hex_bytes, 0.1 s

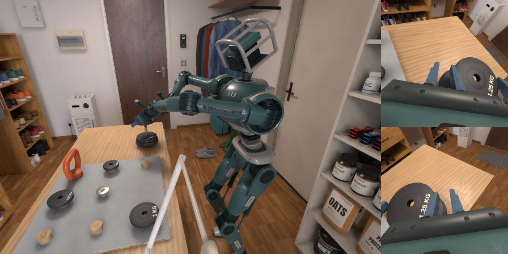R -249 460 1181, -68 62 39, 47 -4 88, 26. L -326 457 1035, -70 62 36, 44 -2 90, 26. Base. Camera 632, 0 42 91, 100 1 0

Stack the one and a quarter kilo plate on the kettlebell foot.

79880484D800800800BAE79C7FC84E800800800B9F7FE802803
